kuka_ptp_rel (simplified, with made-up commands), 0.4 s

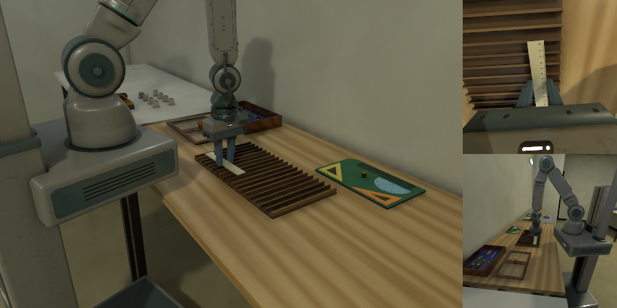R joints 20 34 -2 143 14 4 67, 339 -108 31, 0 0 -100, -98 21 0, 26. Torso joints 516. Base. Camera -284 -718 437, 67 63 -41, 69 -73 0

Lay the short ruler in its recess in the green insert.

PTP_REL {A1 2.10, A2 -1.27, A3 -3.39, A4 -8.59, A5 -2.88, A6 10.15, A7 -1.83}
GRIP(22.3)
